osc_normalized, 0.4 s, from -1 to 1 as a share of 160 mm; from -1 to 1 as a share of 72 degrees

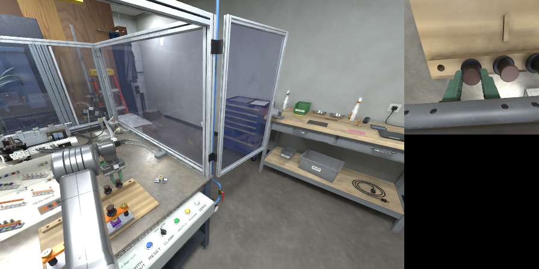R 730 -251 82, 0 0 -100, -1 100 0, 29. Base. Camera -105 -70 707, 61 -67 -42, -74 -67 0

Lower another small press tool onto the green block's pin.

[-0.012, 0.005, 0.170, 0.000, 0.000, 0.000, 0.66, 0.000, 0.000, 0.000]
